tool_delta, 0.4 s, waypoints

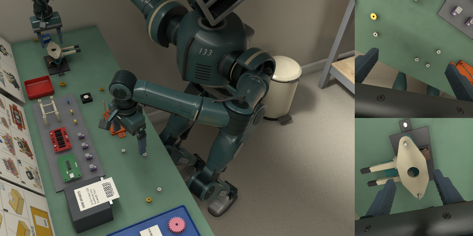R -499 908 1298, 0 100 1, -91 1 -42, 62. L -127 848 731, 0 100 0, -68 0 74, 110. Base. Camera 1839, 1 72 69, 100 -2 0

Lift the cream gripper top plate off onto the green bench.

R501499528498502500500 L500500500 B500500500
